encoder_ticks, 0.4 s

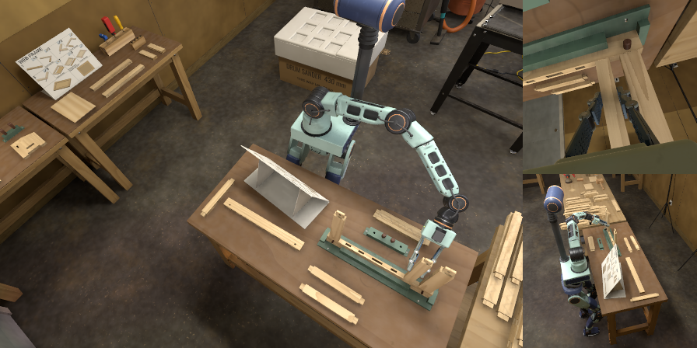R joints -88 73 -33 54 -30 52 101, 439 622 163, 82 -5 -57, 5 100 -1, 33. Torso joints 364. Base. Camera 956 412 1353, -42 -37 -83, -53 84 -11
1044,2881,1674,2659,1706,2641,3192,33,364,0,0,2048

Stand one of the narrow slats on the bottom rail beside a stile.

1045,2879,1677,2665,1706,2634,3189,48,364,0,0,2048
